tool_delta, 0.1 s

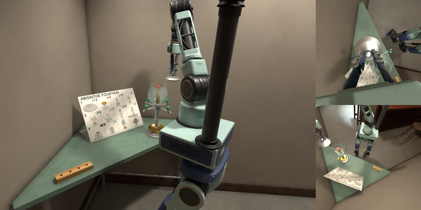R 116 226 1276, 0 100 1, 45 1 -89, 25. Base. Camera 658, 2 35 94, 100 -5 0

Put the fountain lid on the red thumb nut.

R453516487499499491475
